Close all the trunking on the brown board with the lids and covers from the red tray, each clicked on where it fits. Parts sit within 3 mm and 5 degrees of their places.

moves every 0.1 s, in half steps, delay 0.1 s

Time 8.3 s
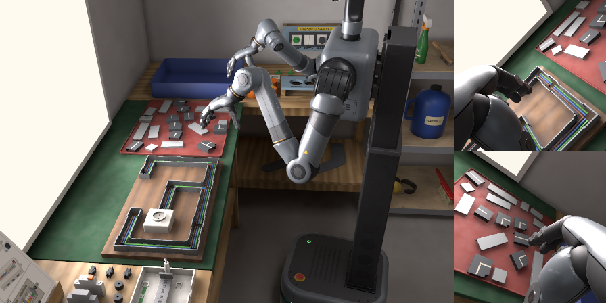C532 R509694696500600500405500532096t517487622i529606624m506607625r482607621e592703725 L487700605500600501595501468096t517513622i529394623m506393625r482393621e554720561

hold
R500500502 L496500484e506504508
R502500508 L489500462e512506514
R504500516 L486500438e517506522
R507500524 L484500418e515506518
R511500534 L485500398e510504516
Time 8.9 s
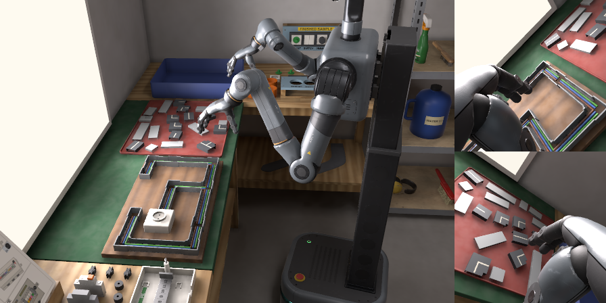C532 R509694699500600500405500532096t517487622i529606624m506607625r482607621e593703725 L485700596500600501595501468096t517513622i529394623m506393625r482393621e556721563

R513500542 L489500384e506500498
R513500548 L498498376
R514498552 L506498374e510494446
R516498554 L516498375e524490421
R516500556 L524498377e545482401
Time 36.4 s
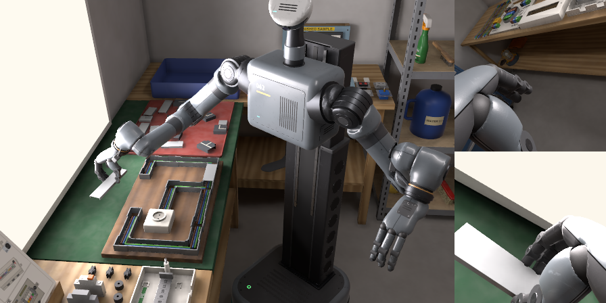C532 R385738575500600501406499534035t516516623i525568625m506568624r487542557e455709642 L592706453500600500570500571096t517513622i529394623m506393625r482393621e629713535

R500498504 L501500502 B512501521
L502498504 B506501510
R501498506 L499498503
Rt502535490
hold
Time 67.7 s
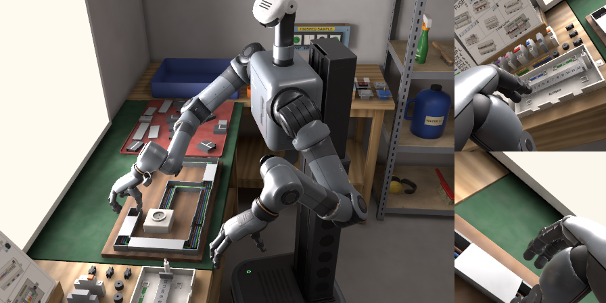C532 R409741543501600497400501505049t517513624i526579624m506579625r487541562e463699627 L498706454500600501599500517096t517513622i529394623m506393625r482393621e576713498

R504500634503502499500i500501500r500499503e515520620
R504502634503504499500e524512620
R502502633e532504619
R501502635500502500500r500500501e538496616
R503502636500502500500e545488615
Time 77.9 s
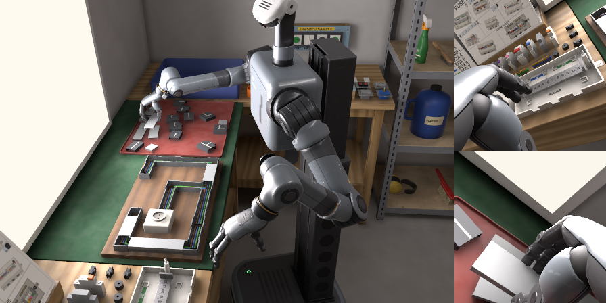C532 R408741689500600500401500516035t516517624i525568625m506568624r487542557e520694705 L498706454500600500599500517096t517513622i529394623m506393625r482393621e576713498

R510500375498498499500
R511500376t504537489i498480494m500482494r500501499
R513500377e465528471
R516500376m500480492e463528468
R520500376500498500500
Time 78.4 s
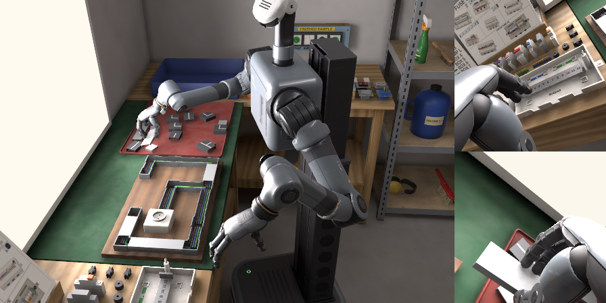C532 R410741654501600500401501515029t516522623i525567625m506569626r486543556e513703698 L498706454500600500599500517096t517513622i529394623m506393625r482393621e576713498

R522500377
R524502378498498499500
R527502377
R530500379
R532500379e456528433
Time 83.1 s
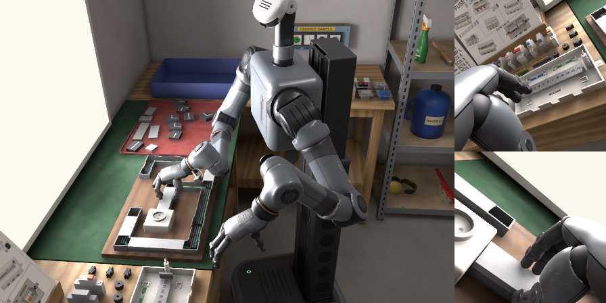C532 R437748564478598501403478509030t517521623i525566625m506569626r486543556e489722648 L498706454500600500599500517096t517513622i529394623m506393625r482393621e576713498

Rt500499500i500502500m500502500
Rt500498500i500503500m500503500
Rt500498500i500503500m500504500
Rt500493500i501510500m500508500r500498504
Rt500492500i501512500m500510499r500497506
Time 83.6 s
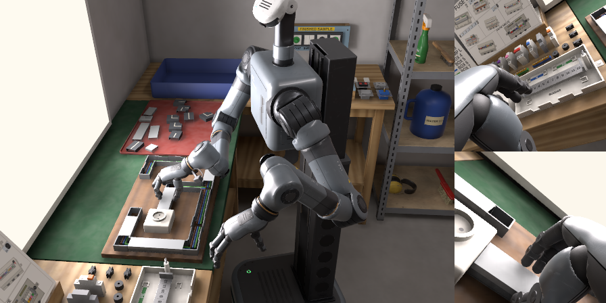C532 R437748564478598501403478509036t517518623i526569625m506572626r486543556e489722648 L498706454500600500599500517096t517513622i529394623m506393625r482393621e576713498

Rt500495500r500498507
Rr500499506
Rr500500505
Rt500501500
R500496500
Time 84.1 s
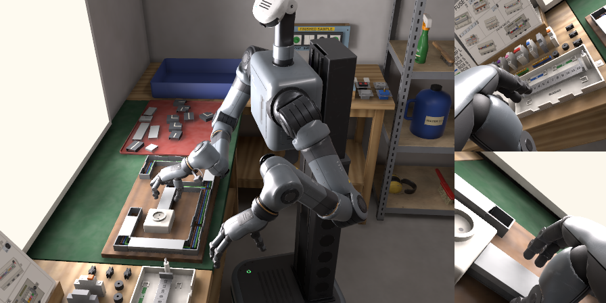C532 R437748564478598501403478509053t517512623i527581625m506581625r487540565e489722648 L498706454500600500599500517096t517513622i529394623m506393625r482393621e576713498

R500490500
R500480500
R500468500
R504470500499500493500
R513486500499500479500e498500490
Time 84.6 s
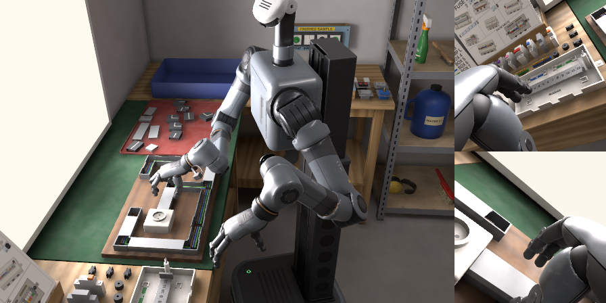C532 R437744564478598501403478509052t517513623i527581625m506581625r487540566e488721648 L498706454500600500599500517096t517513622i529394623m506393625r482393621e576713498

R519500498499500470500
R520504497498500468500
R519506498498500468500
R521504499498500470500
R516508499497500476500
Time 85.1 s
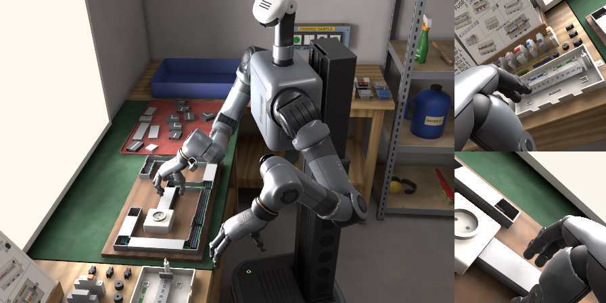C532 R443743563503600500400503509052t517513623i527581625m506582625r487540566e490722644 L498706454500600500599500517096t517513622i529394623m506393625r482393621e576713498

R507518499499500488500
R500528500
R500532500
R501532503i500501500
R502536501
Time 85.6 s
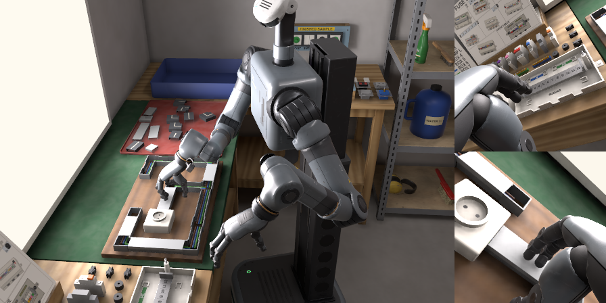C532 R445746563512599498401513509051t517513623i527579625m506581624r487540566e492723643 L498706454500600500599500517096t517513622i529394623m506393625r482393621e576713498

R502536501i500503500
hold
R502528501i500505501
R504516502m500504502
R504504502i500506502e494498499
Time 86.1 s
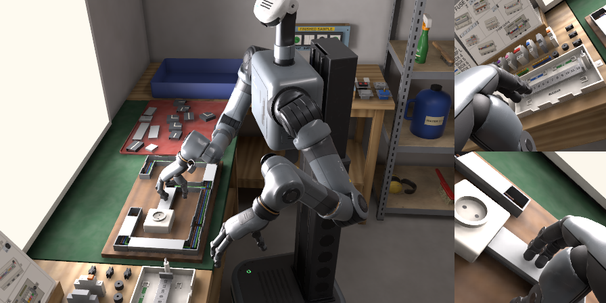C532 R445747563510599498401510509049t517513623i526578623m506579623r487540566e492723643 L498706454500600500599500517096t517513622i529394623m506393625r482393621e576713498

R501492503
R499488502
R500490500i500501500
R500494500i500498499m500499499
hold
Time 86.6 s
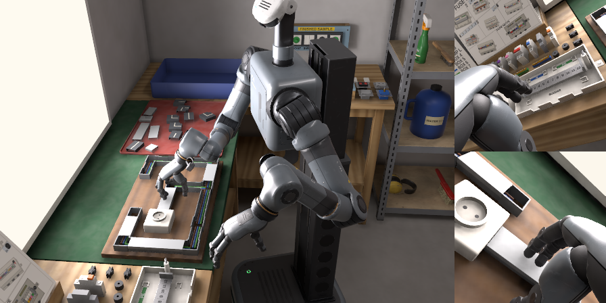C532 R445745563514599499401514509054t517513623i527584625m506583625r487540566e491723642 L498706454500600500599500517096t517513622i529394623m506393625r482393621e576713498

hold
R494486508
R485472521t500509500i500496500m500496500r500500499
R469478547t500502500i500498500m500498500r500500501
R451492574501500503500t500511499i500494500m500495500r500500499
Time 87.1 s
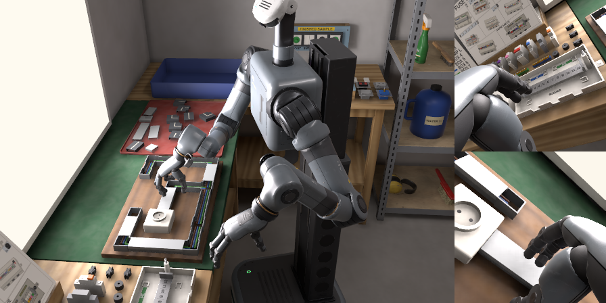C532 R444742565514599499401514509051t517514624i527581625m506581624r487540566e490723643 L498706454500600501599500517096t517513622i529394623m506393625r482393621e576713498

R439500594t500497500i500501500m500501500r500500501
R434500603500502504500i500501500m500501500e503488578
R434500608500502504500e507484580
R436500609500502504500e511482575
R439500611500502504500e517480572
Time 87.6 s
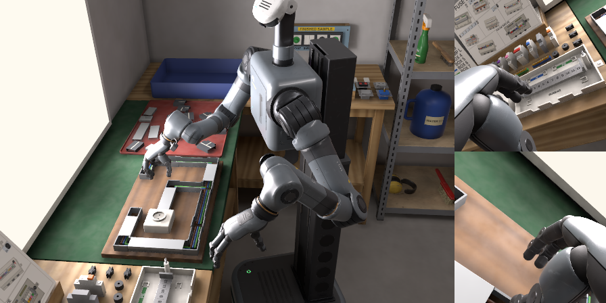C532 R428741590511599499401511510048t517515624i527579625m506580624r487540567e491720661 L498706454500600501599500517096t517513622i529394623m506393625r482393621e576713498

R440500613502500505500
R444498615502500505500
R447500614502502505500
R448500615502502505500
R452500617500502504500e520472553
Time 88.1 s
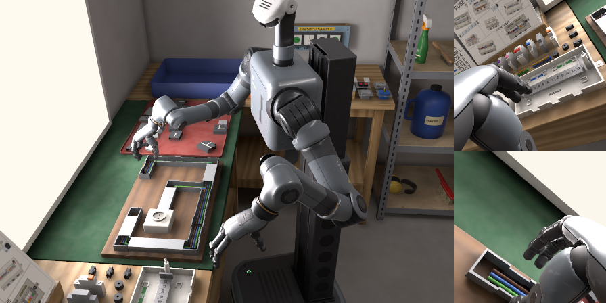C532 R412741621507600499401507511048t517514624i527579625m506580624r487540567e497714679 L498706454500600501599500517096t517513622i529394623m506393625r482393621e576713498

R455500619500502504500e521470551
R455500619502502505500e521472542
R459500621502502505500e519472537
R462500620
R466504620500500504500
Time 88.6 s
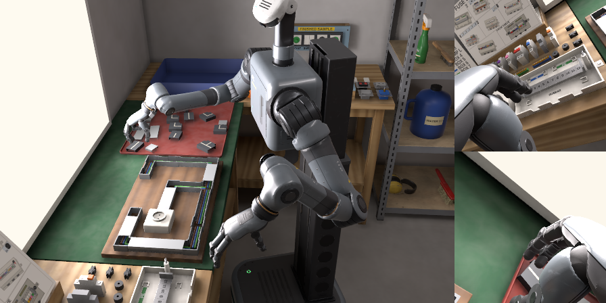C532 R399741653503600500401503512048t517514624i527579625m506580624r487540567e502707691 L498706454500600500599500517096t517513622i529394623m506393625r482393621e576713498

R470510617502502505500
R476520600
R483528579501500503500
R489536553
R494538530
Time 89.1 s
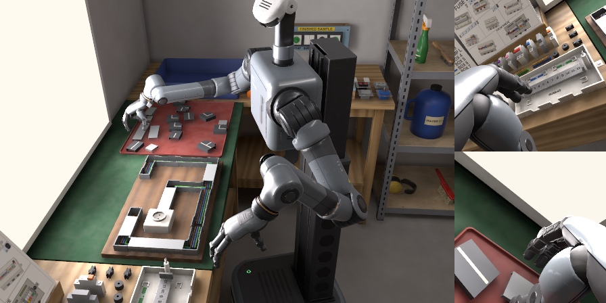C532 R392745682500600500401500513048t517514624i527579625m506580624r487540567e504702696 L498706454500600500599500517096t517513622i529394623m506393625r482393621e576713498

R496526512
hold
R500500500
hold
R500502500
R501520498
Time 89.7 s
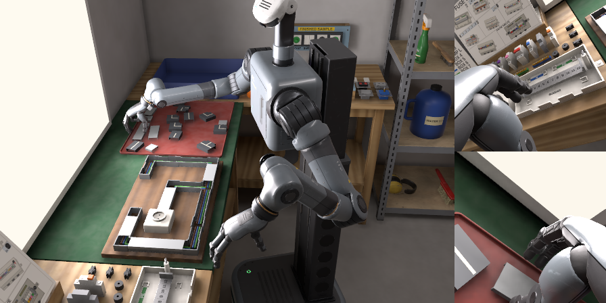C532 R391750686500600500401500513048t517514624i527579625m506580624r487540567e505702696 L498706454500600500599500517096t517513622i529394623m506393625r482393621e576713498

R499538497
R499540497
R500530500
R502516501
hold
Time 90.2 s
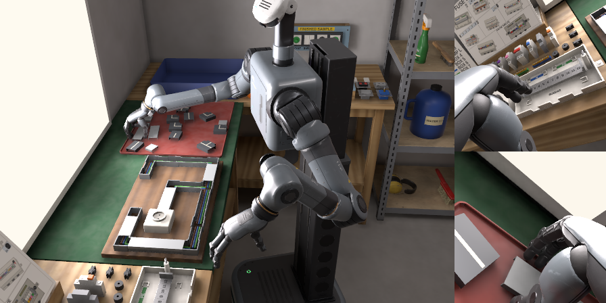C532 R391757685499600500401499513049t517514623i527579625m506580624r487540567e504705694 L498706454500600500599500517096t517513622i529394623m506393625r482393621e576713498

hold
hold
Rt500505500i500495500m500495500
hold
hold
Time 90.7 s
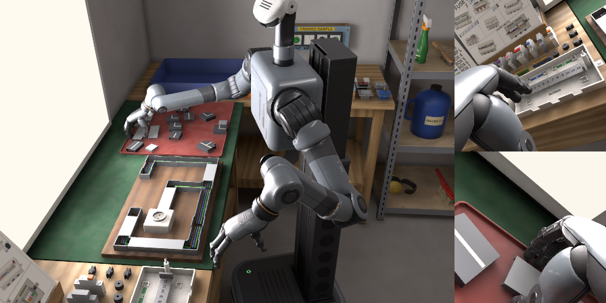C532 R391757685500600500401500513048t517515623i526579625m506579624r487540567e504705694 L498706454500600501599500517096t517513622i529394623m506393625r482393621e576713498

Rt500505500i500495500m500496500
Ri500495500m500496500
Rt500501500m500496500
Ri500495500m500495500
Ri500495500m500501500
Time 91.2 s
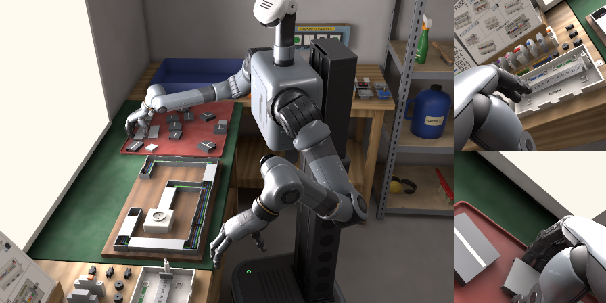C532 R391757685500600500401500513040t517515624i526571625m506572624r487540567e504705694 L498706454500600501599500517096t517513622i529394623m506393625r482393621e576713498

Rt500501500i500495500m500501500
Rt501509499i500498499m500497499r500500499
Rt502522496i499492497m500490497r500500497
Rt503534492i499486496m500485495
R499498502t503536490i499485496m500486495r500500497
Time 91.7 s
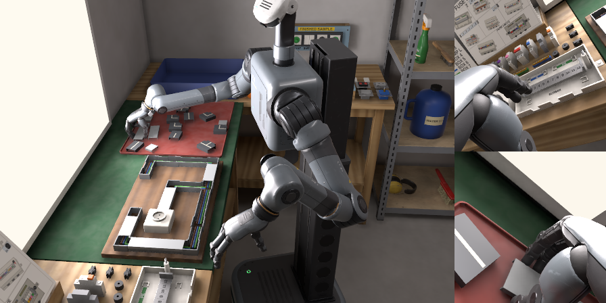C532 R391757685500600500401500513037t517515623i526569624m506570624r487540566e504705694 L498706454500600501599500517096t517513622i529394623m506393625r482393621e576713498

R499474502500498500500t503536490i499484496m500485495r500500497
R505446489499486502500i499483495r500500497
R523428469501466503500m500484494r500500497
R541432445502450501500r500500497
R558452422501436498500
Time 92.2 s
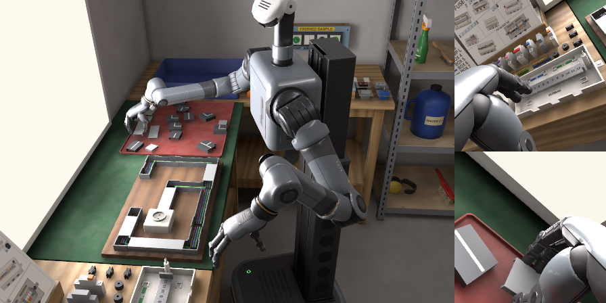C532 R393747682499600500400499501035t516518623i526569624m506570624r487540561e506701698 L497706454500600500599500517096t517513622i529394623m506393625r482393621e576713498

R565474407501428498500r500501497
R566490401500426500500
R565498403498426499500
R565500407498426499500r500501499
R564500409499424497500
